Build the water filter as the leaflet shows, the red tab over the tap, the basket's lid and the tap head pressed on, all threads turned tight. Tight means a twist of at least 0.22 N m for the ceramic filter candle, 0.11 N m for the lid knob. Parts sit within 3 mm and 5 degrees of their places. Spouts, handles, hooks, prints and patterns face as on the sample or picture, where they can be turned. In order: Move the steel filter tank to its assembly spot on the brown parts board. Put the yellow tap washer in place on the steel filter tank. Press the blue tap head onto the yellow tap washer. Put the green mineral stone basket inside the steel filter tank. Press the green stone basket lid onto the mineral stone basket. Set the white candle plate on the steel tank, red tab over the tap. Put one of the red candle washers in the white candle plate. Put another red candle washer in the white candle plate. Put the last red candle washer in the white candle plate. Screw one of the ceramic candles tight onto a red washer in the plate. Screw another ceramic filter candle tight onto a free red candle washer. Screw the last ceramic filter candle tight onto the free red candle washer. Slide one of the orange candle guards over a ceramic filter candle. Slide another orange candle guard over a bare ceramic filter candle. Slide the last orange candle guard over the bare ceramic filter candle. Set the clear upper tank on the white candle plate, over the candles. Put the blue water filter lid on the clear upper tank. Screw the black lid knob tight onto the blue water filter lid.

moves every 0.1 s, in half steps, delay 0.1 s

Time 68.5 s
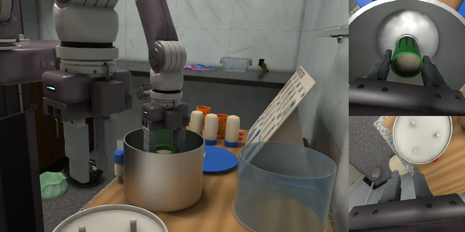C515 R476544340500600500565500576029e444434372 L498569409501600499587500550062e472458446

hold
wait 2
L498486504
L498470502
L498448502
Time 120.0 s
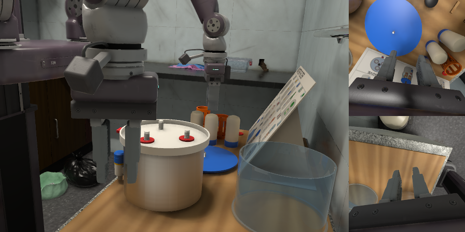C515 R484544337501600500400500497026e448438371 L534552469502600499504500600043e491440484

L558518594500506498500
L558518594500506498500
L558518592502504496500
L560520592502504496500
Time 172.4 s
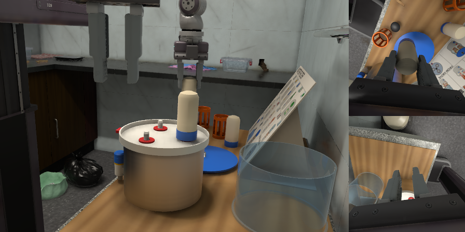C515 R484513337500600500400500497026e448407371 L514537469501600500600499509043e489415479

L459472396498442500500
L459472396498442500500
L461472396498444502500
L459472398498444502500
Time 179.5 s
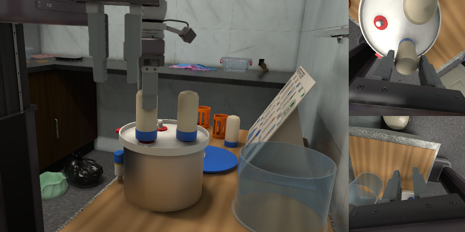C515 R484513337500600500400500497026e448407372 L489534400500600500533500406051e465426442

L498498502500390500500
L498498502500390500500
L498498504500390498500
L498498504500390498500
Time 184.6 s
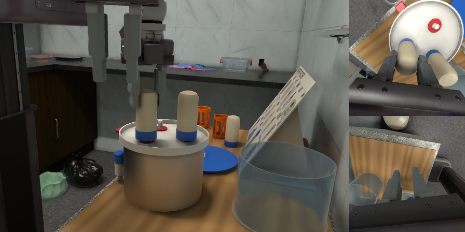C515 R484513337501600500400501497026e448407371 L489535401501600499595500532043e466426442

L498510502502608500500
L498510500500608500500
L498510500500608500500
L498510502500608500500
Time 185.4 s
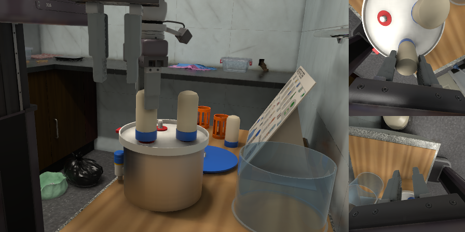C515 R484513337500600500400500497026e448407371 L489535401501600500540499408043e466426442

L498510502500608500500
L498510502500608500500
L498508502500604500500
L498508502500594500500
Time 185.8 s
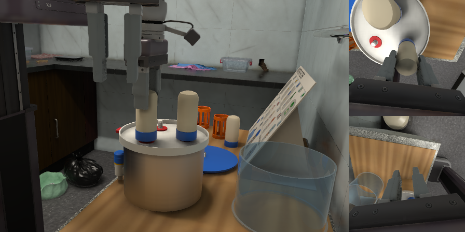C515 R484513337500600500400500497026e448407371 L489535401500600500455500411043e466427442

L498508502500560500500
L498508504500526500510
L498508504500508500508
hold
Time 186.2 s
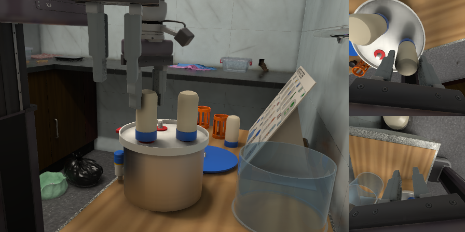C515 R484513337501600500400500497026e448407371 L489536401500600500426500433052e466427442

hold
L496496502500498500500
L496492502500484500500
L498488502500466498500
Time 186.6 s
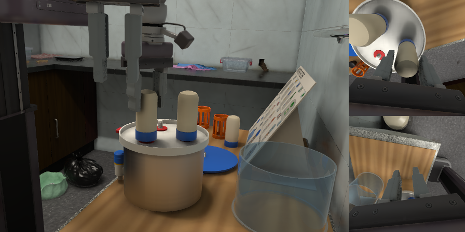C515 R484513337500600500400500497026e448407372 L489536401500600500426500433051e466427442

L500490502500434498500
L500494502500406500500
L500498504500392500500
L498498504500390500500
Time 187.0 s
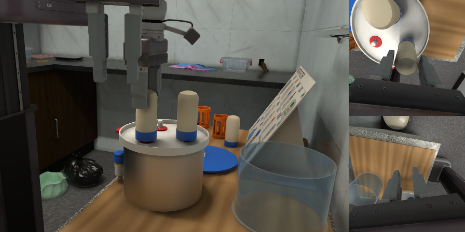C515 R484513337500600500400500497026e448407372 L489535400501600500473500404051e465426442

L498498504500390500500
L498498502500390500500
L498500502500390500500
L498500502500390498500
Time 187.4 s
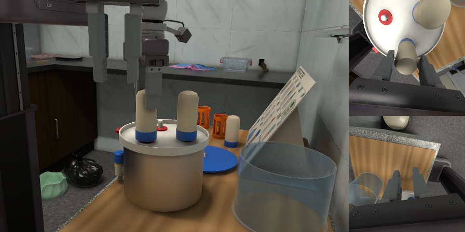C515 R484513337500600500400500497026e448407372 L489535401500600500552500415051e466426442

L498498502500390498500
L498498502500390500500
L498498504498390500500
L500498504500390500500
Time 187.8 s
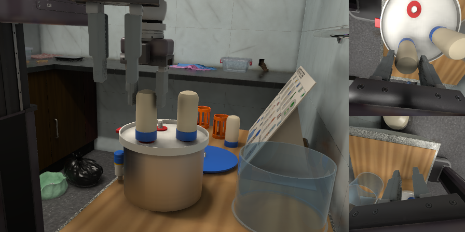C515 R484513337500600500400500497026e448407372 L489535400501600500598499480051e465426442

L500498502500390500500
L498498502500390500500
L498498502500390500500
L498498504500390500500
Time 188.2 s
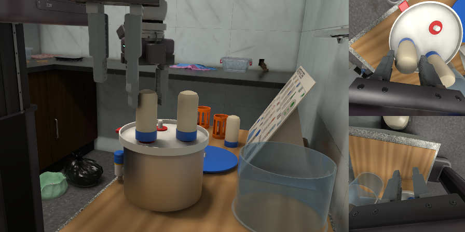C515 R484513337500600500400500497026e448407372 L489535400500600500582500558051e465426442

L498498504500390498500
L498498502498390498500
L498498502498390500500
L498498504500390500500
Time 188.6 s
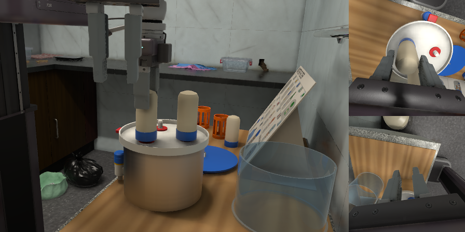C515 R484513337500600500400500497026e448407372 L489535400501600500514500599051e465426442

L498500502500390500500
L498500502500390500500
L500498502498390500500
L500496502498394498500
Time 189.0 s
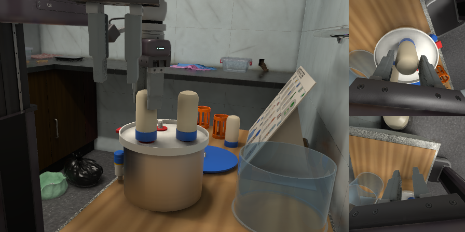C515 R484513337500600500400500497026e448407372 L489535401500600500437500577051e465426442

L498498504500412498500
L496498502500438500500
L498498502500466500500
hold
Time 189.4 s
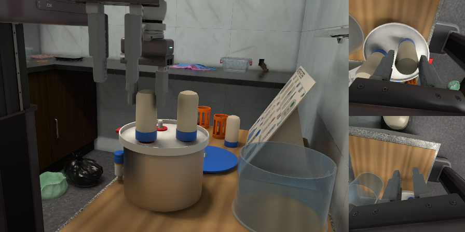C515 R484513337500600500400500497026e448407372 L489535400501600500405501531051e465426442

hold
L498498502500502500488
hold
hold
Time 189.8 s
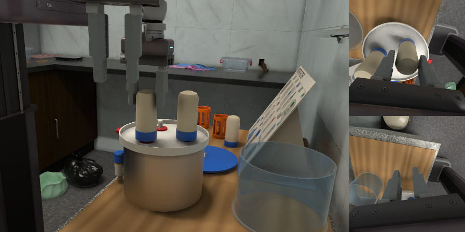C515 R484513337500600500400500497026e448407372 L489535400501600500404501529043e465426442

hold
hold
L498498504500500500495
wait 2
L498506504500516500500
L498512504500536500500
L498514504500564500500
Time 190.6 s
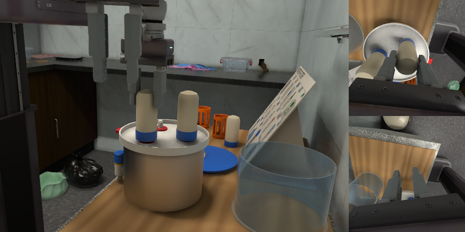C515 R484513337501600500400501497026e448407372 L489535400501600500407501537043e465426442

L498514504500592500500
L498514504500604500500
L500514504500608500500
L500514504500608500500
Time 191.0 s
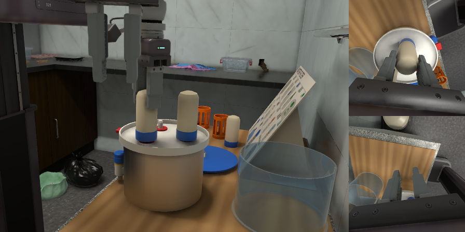C515 R484513337500600500400500497026e448407371 L489535400501600500441501580043e465426442

L500514504500608500500
L500514502500608500500
L500514502502608500500
L500514502502606500500
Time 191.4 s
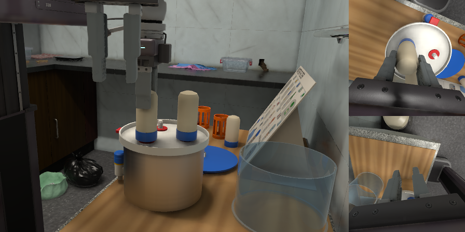C515 R484513337501600500400501497026e448407371 L489535401501600499526500597043e466426442

L500512502500606500500
L500512502500608500500
L500512502500608500500
L500512502500608500500
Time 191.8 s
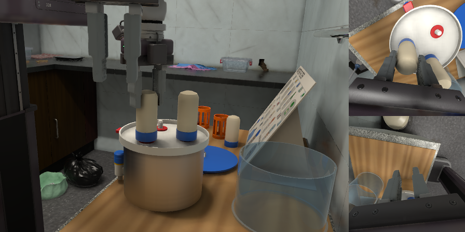C515 R484513337501600500400501497026e448407371 L489535401501600499586500550043e466426442

L498512502502608500500
L498512502502608500500
L498512502500608500500
L498512502500608500500
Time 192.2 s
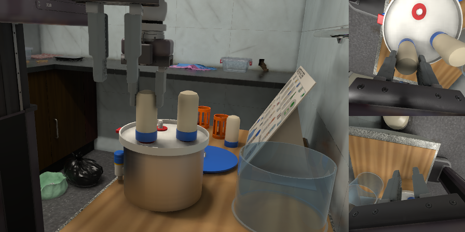C515 R484513337500600500400500497026e448407371 L489535401500600500596500474043e466427442

L498512502500608500500
L498512502500606500500
L498512502500606500500
L498512502500608500500
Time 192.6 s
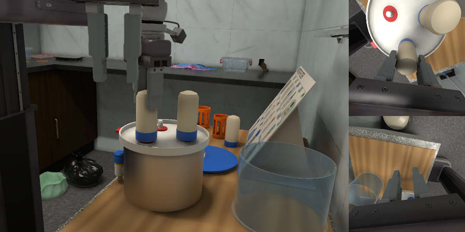C515 R484513337501600500400500497026e448407371 L489535401501600500550500413043e466427442

L498512502500608500500
L498512502500608500500
L496510502500608500500
L496510502500604500500
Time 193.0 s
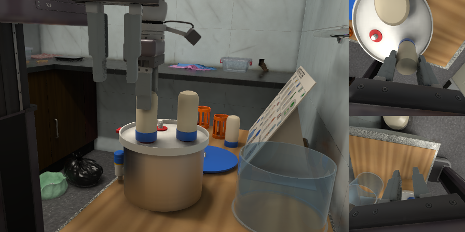C515 R484513337501600500400501497026e448407371 L489535401501600500483500402043e466427442

L498510502500592500500
L498510502500560500500
L498510504500528500510
L498510504500508500508
